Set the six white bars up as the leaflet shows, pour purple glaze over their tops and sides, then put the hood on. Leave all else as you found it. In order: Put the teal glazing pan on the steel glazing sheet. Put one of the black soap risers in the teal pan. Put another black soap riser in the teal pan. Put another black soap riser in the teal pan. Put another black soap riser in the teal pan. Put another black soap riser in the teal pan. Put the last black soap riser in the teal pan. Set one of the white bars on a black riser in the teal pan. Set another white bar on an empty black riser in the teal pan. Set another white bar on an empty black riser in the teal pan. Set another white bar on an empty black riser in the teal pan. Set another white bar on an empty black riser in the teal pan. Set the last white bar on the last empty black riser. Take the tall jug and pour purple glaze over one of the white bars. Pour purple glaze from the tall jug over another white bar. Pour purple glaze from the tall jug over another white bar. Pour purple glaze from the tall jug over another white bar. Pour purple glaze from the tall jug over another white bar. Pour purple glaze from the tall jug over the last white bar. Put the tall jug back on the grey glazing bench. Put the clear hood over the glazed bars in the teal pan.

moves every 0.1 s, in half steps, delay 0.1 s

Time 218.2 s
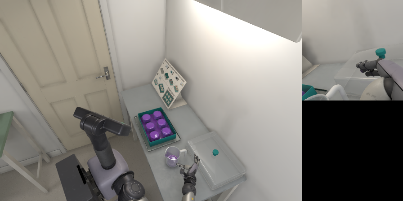C543 R546736379463536586592498540081t512477596i518601598m503602598r489603595e515703265

R514490511487508495500
R510490511485504496500
R507490510488504497500e504516503
R510488511485506496500e506524504
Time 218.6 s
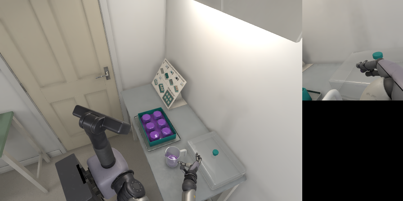C543 R548735381468543585593499536081t512477596i517601598m503602598r489603595e517701266

R519482517477510493500e517532516
R527476525465512492500
R532474531457510494500e546550549
R533472533454508495500e556566571
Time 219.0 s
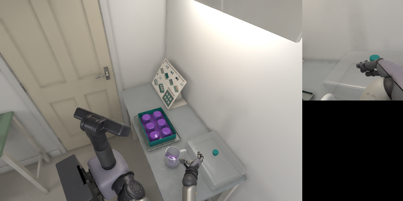C543 R551733382472551581595500533081t512477596i517601598m503602598r489603595e520706269

R532474534451502499500e562554584
R529474533450498502500e563530596
R523472535452490505500e562496597
R518472538452486507500e556474595
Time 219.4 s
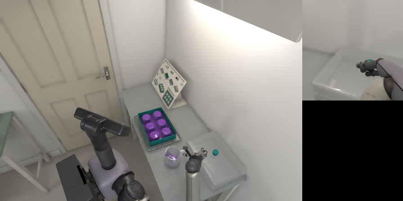C543 R557729388476573564596507529081t513477596i517601598m503602598r489603595e529714281

R514472538456480510500e549460594
R511472537459476513500e542462597
R506472537463470515500e534474599
R503472539468464517500e527476598
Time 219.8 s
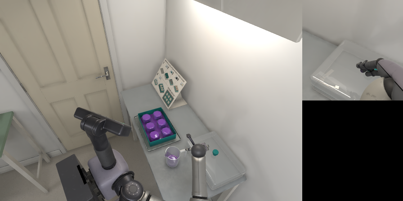C543 R560725393466585540592520535081t513477596i517601598m503602598r489603595e538710297

R498474538475460518500
R496476537481458520500
R493478537485458520500
R490480536487458519500
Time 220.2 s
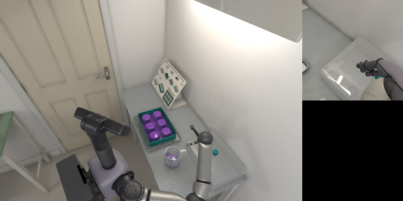C543 R560721398451585518580536549081t513477596i517601598m503602598r489603595e542706313

R489486532493456519500
R490492529497454517500
R491496527500454518500
R489498523501456517500
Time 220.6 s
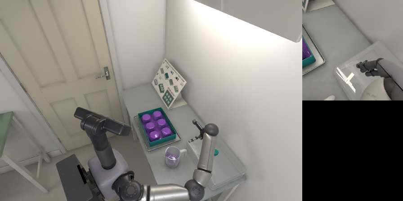C543 R559719403441580501563546562081t513477596i517601598m503602598r489603595e542703325

R491498518501470511500
R494498510501484506500
hold
hold
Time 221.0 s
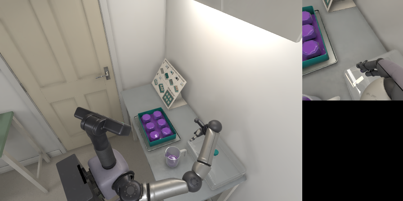C543 R558719406435575487543550575081t513477596i517601598m503602598r489603595e541701333

hold
hold
hold
hold
